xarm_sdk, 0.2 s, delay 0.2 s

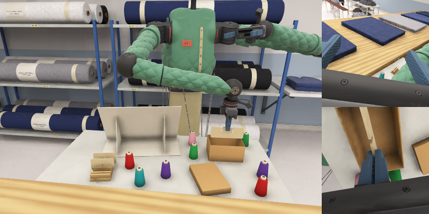R 640 120 163, 0 0 -100, 99 -10 0, 2. L 671 109 612, 64 -76 -7, -76 -64 -10, 110. Base. Camera 1626 -236 653, -93 2 -36, 2 100 0
right.set_servo_cartesian([639.9, 120.5, 163.3, -179.9, -0.1, 84.0])
right.set_gripper_position(14)
left.set_servo_cartesian([670.6, 108.9, 612.3, -124.9, -82.9, -105.0])
left.set_gripper_position(850)
base.move(0.0, 0.0, 0.0)

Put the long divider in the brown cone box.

right.set_servo_cartesian([638.8, 118.0, 146.4, -179.8, -0.1, 84.5])
right.set_gripper_position(4)
left.set_servo_cartesian([670.9, 109.9, 612.1, -125.2, -82.8, -104.8])
